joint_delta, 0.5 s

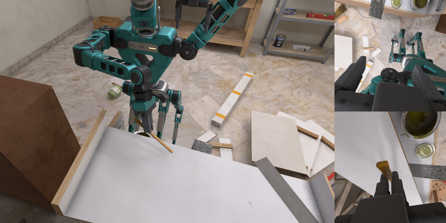R joints 101 -9 -90 66 -95 76 -12, 504 165 256, 33 21 -92, -94 6 -32, 10. L joints 10 144 36 94 -23 115 -145, 237 253 560, 0 0 -100, 0 -100 0, 94. Torso joints 118. Camera 976 353 846, -69 -17 -70, -26 96 3

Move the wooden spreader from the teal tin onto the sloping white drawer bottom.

R434492510430478398611490
